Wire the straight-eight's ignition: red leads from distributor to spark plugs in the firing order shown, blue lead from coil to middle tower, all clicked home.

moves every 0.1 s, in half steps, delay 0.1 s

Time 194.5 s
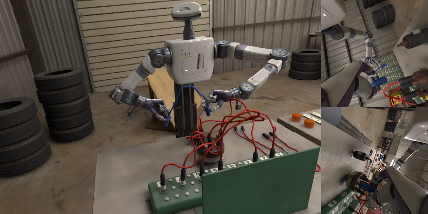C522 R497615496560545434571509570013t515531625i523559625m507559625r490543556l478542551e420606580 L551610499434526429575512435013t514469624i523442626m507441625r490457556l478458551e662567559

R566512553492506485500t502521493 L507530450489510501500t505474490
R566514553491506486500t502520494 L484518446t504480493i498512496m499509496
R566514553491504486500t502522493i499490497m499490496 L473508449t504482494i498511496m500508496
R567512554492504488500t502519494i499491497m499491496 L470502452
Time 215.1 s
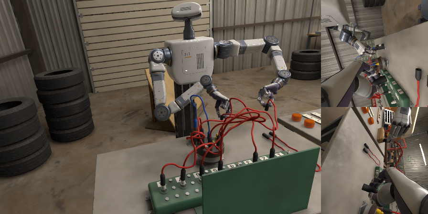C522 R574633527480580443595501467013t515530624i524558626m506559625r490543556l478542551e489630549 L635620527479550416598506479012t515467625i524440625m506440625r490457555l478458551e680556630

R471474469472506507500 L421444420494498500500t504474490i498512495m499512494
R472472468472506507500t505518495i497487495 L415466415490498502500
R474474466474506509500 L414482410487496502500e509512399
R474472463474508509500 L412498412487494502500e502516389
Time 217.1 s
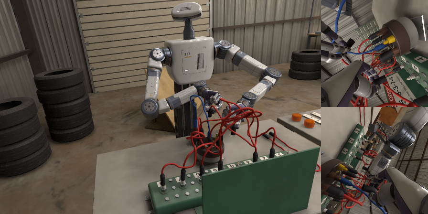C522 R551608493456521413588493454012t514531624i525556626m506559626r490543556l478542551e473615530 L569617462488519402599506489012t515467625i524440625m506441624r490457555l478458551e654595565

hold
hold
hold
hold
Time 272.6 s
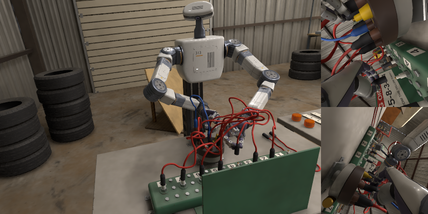C522 R548632489456517412588490454011t510535623i523560626m507562626r490543556l478542551e483582514 L566628441492521402599512495012t514467625i524440625m506440625r490457555l478458551e643594547

L498512472504502495500
L498526469505502494500
L501530474
L501526487
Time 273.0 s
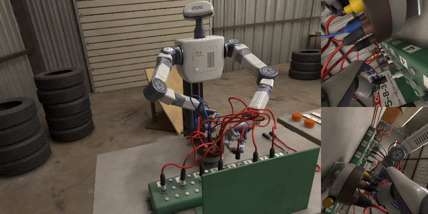C522 R548632489456517412588490454011t510535623i523560626m507562626r490543556l478542551e483582514 L565632436492524403599508493012t514467625i524440625m506440625r490457555l478458551e636586541

L501522496
L500520500
L500514500
L500512503
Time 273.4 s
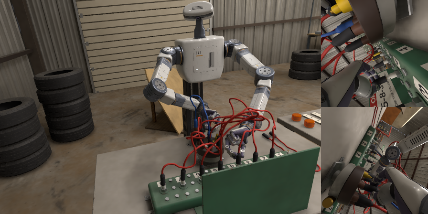C522 R548632489456517412588490454011t510535623i523560626m507562626r490543556l478542551e483582514 L565635435492524403599508494012t514467625i524440625m506440625r490457555l478458551e634587540

L500508503
hold
hold
L500502500
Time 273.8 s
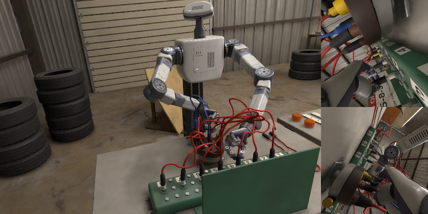C522 R548632489456517412588490454011t510535623i523560626m507562626r490543556l478542551e483582514 L565636435492524403599508494012t514467625i524440625m505440625r490457555l478458551e633588541

Lt505468485i497515494m500515492
L503506500501500498500t507457476i496521491m499521489r500500501
L503510500t508456474i496522490m499522488
L506516500i497523490
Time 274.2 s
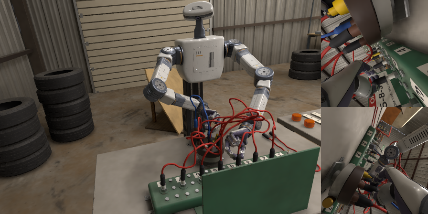C522 R548632489456517412588490454011t510535623i523560626m507562626r490543556l478542551e483582514 L565636435492524403599508493011t514466624i522440625m508440625r490457556l478458551e633588541

L506520500503498497500t507456474
L506522500i501524489r500500499
Rt510543475i496474488m498477488 L507528498504498498500
L510532498504500498500
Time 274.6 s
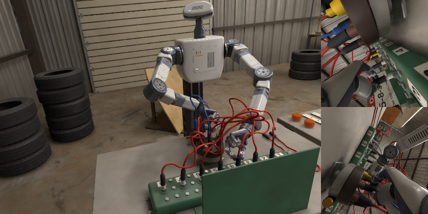C522 R548632489456517412588490454011t511535623i523560626m507562626r490543556l478542551e483582514 L566638435492524403600508494011t515465624i521439625m506439625r490457556l478458551e632588541

L513536498505500497500
L514532499
L515534498505498497500
hold
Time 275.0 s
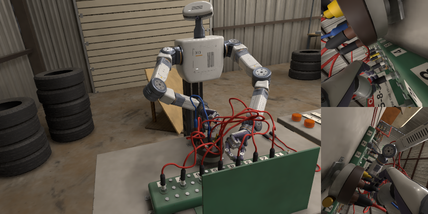C522 R548632489456517412588489454011t512535623i523561626m505562626r490543556l478542551e483582514 L565639435491524403599508493011t513465624i521439625m506439626r490457556l478458551e631588540

L514534499
hold
hold
L511524499
L506512500503498497500
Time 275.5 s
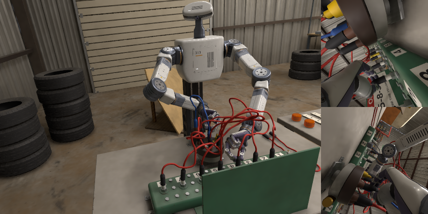C522 R548632489456517412588489454011t512535623i523561626m504562626r490543556l478542551e483582514 L565639435491524403599509493011t513465624i521439625m506438626r490457556l478458551e630588540

L503502500
L500494500500500500500
Rt508543474i496473487m500477487 L500492500
hold
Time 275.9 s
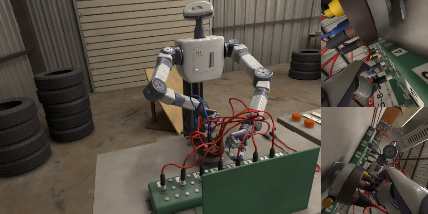C522 R548632489456517412588490454011t511535623i523560626m506562626r490543556l478542551e483582513 L565638435492525403599508494011t515465624i522439625m507439625r490457556l478458551e632588541

L499494502498500499500
Rt508543475m496479489
hold
Rm498477488
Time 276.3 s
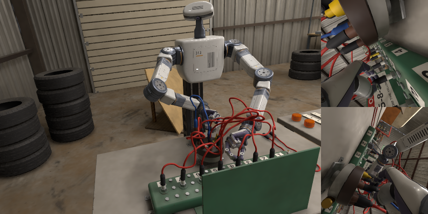C522 R548632489456517412588490454011t510535623i524560626m502562626r490543556l478542551e483582513 L565638435492524403600508494011t516465624i522439625m507439625r490457556l478458551e632588541

Rt504523491i497486495m507488495 Lt502476491i499513496m499512495
Rt500499500i500499500m504499500e493508505 Lt499500500i500500501m500501500
Rt499498500i500502500m498502500 Lt500502500i500498500m500498500
Rt499496500i500504500m499504500 Lt499503499i499496499m500496499
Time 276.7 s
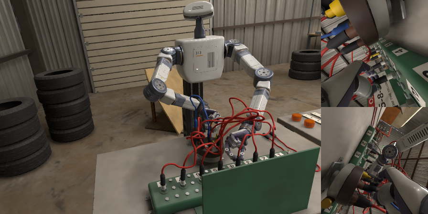C522 R548632489456517412588489454014t511533624i524561626m506563627r490543556l478542551e483583514 L565638435492524403599508494014t517467625i523438626m507439626r490457556l478458551e632588541

Rt501493500i499507499m500507499r500499502l500499501 L500500500t499510499i499490499m500489499r500501502l500501501
Rt503493500m500505498r500496503l501497503 Lt499511499i500490499m499492500r500503503l501503503
Rt504496500i500503499m501502498r500499505l501498505 Lt499508500i501495500r500501505l500502505
Rt503499501m501498500r500499504 Lt500502500i502500500r500501503
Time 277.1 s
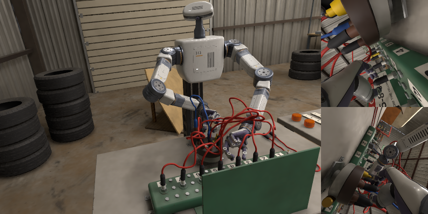C522 R548632489456517412588490454027t512527624i523568626m506570626r490541558l479540553e482583514 L565637435492524403599508494033t515477624i522428625m507430625r490459558l479461553e633588541

Rt502501501i500499500m500497500r500501505l500500502 Lr500499505l500500502
R502500501i500499500r500499505l500501503e492510506 Lr500501505l501500502
R503498503m500499500l500500503e489516509 L501498508r500501505
R503496508r500500502e488518511 L503492521t500499501
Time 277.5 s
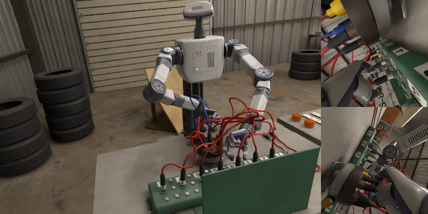C522 R548632489456517412588490454025t515527624i524567625m506567625r490540565l478540558e481585515 L565637435492524403599508494033t515478624i524430625m506429625r490460565l479461557e633588541

R508492515503500500500r500500501e489518509 L508486536l500500502
R513486525503498500500l500500501e491524513 L514480550500500503500
R516482530504498501500e491530516 L526484561501500508500l500500502
R516480533503498500500e495532517 L540494570501500514500
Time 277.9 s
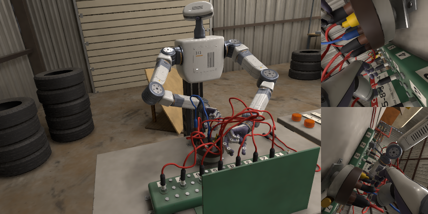C522 R550630493456518412588491454025t515527625i524567625m506567626r490540566l478539559e480589517 L568634444492524403599510494032t515477625i524430625m506429625r490460566l479461559e645594548

R518482534506498500500e498534517 L550508573500500518500
R518482534506498500500e504530514 L554514577500500521500
R518482534508496499500 L557520580500500521500
R518484534511496499500 L561524585500500524500e568504562
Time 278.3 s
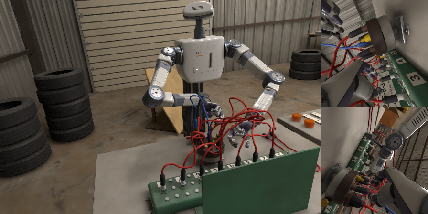C522 R553627499457522412589492455025t515527625i524567625m506567626r490540566l478539559e480594520 L577636456489524403598521494032t515477625i524430625m506429625r490460566l479461559e655599557

R515488534515494498500 L561528588502500525500
R515492532520492499500 L562530592503500524500
R513496528523490499500 L558526594507502519500
R513498525524490497500 L557522598514502512500
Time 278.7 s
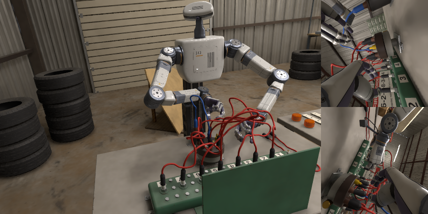C522 R557625505462532413591496458025t515527625i524567625m506567626r490540566l478539559e481595520 L589641473486524404593536495032t515477625i524430625m506429625r490460566l479461559e668600569

R510498522524492497500 L553512603521504503500
R508500521524490497500 L549506607528504495500e569454576
R507502519524490497500 L548500609532504491500e567442575
R507502517524490497500 L545498609536506489500e561436575
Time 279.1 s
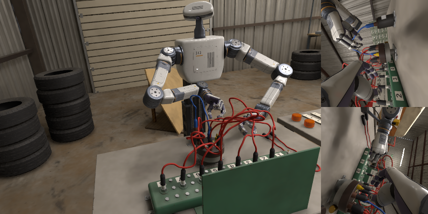C522 R559625510469548418594500465025t515527625i524567625m506567626r490540566l478539559e478593520 L601644496484540410593536499032t515477625i524430625m506429625r490460566l479461559e684592587

R507504517524490497500 L539498595539506489500e549440565
R505502515525490498500 L530498577542506492500
R507504517525490498500 L519498557543506493500
R508502515524492497500 L511496539543506493500
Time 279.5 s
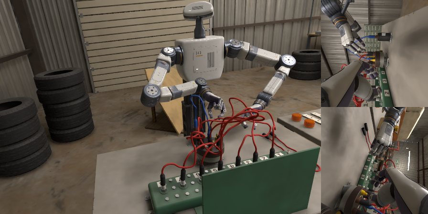C522 R560626513474559424595503470025t515527625i524567625m506567626r490540566l478539559e476592520 L607644511484560422595531504032t515477625i524430625m506429625r490460566l479461559e691584596

R507504514524492497500 L506496529542506495500
R507504514523492499500e487482497 L503496521541504496500
R505502512520492499500 L501496517541504496500e486382410
R505504512518492497500e493488499 L500496516542504495500e466364393
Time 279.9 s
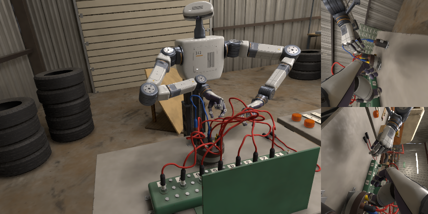C522 R562627516479570432597506476025t515527625i524567625m506567626r490540566l478539559e473589520 L608644517484579441596525508032t515477625i524430625m506429625r490460566l479461559e694569590

R503504508515494498500e487490499 L504496514539504495500e452366394
R502502504510496498500 L506496511534504495500e457404428
R502498501506498500500 L503498508530502497500e472448459
R502500504503498500500 L503500508525502498500e484476478
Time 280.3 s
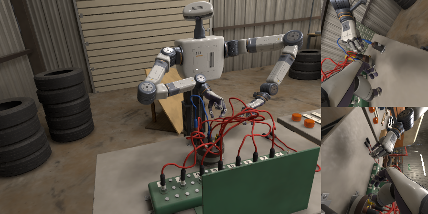C522 R563628517483576438598506480025t515527625i524567625m506567626r490540566l478539559e472587520 L609644521486591462598520510032t515477625i524430625m506429625r490460566l479461559e686546573

R503500503503498500500 L501498508525502498500e488484484
L501500508527502497500e486486482
L501500508531502495500e485486481
L499500510535502496500e478484473
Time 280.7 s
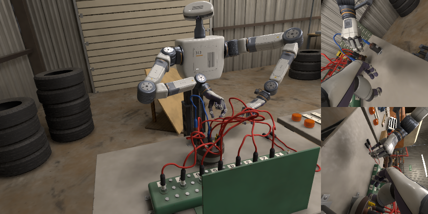C522 R563628518483577439598507481025t515527625i524567625m506567626r490540566l478539559e471587520 L609644523487597478598516512032t515477625i524430625m506429625r490460566l479461559e684542569

R500500500 L502500513539504495500e474484469
L501500514541504496500e471482466
L502500513542504495500e469490465
L501500511538502496500
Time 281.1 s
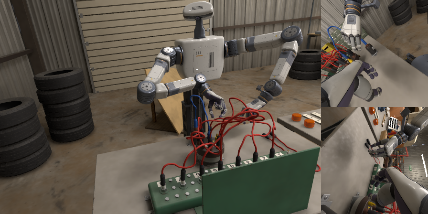C522 R563628518483577439598507481025t515527625i524567625m506567626r490540566l478539559e471587520 L609644526490599502599509513032t515477625i524430625m506429625r490460566l479461559e679539564

L501500508528502498500
L499500507517502499500
hold
L499500502503500500500
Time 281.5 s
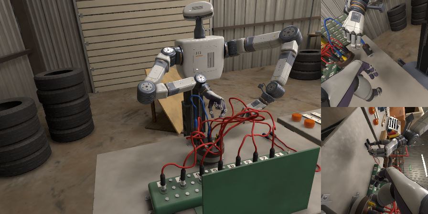C522 R563628518483577439598507481025t515527625i524567625m506567626r490540566l478539559e471587520 L610644528493598520599505512032t515477625i524430625m506429625r490460566l479461559e674538558

hold
hold
B500501500
B500508500
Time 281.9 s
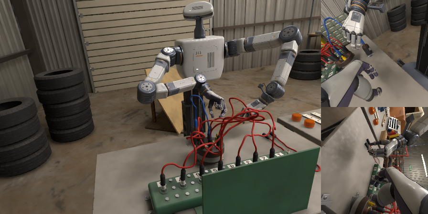C522 R563628518483577439598507481025t515527625i524567625m506567626r490540566l478539559e471587520 L609644528492598520599505513032t515477625i524430625m506429625r490460566l479461559e674539558

B499522500
L504500501 B499539500
B500551501
B501558501
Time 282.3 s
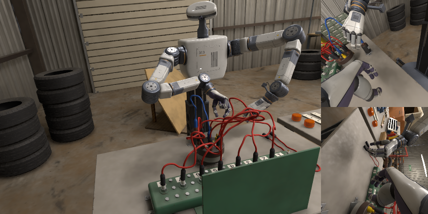C522 R572628520484578439598506481025t515527625i524567625m506567626r490540566l478539559e479587522 L619644531493598520599505512032t515477625i524430625m506429625r490460566l479461559e682539560

B500558501
B499552500
B500541500
B501527500
